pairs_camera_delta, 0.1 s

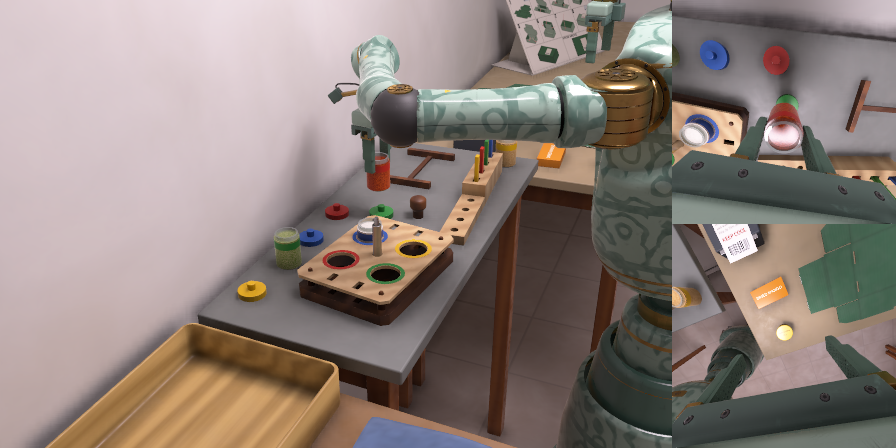R 626 -412 1713, 6 88 48, 57 -42 71, 110. L 84 -126 1450, 5 88 48, 57 -42 71, 47. Base. Camera 705, -5 -88 -47

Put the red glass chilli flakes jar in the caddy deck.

R: position x=+0 y=+0 z=+0 | L: position x=-16 y=+15 z=-49 rotation rx=-0.2 ry=+0.0 rz=-0.1 grip=-17 | base forward=+0 left=+0 turn_left=+0.0
